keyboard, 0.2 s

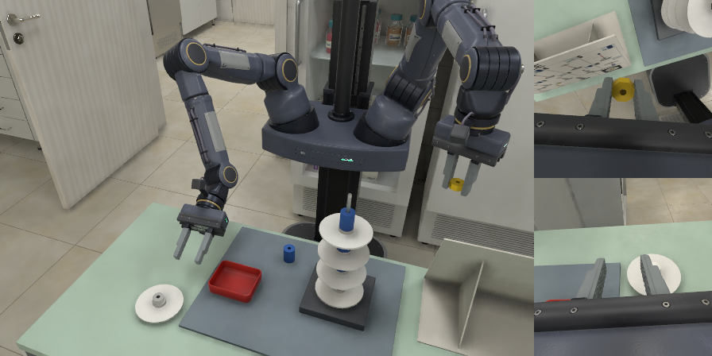R -193 704 716, -29 38 -88, -95 0 31, 43. L 347 468 654, 0 100 0, -72 0 69, 25. Base. Camera 824, -1 56 83, 100 2 0

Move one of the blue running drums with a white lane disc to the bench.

R> d44 r20 w9 q2 L> x25
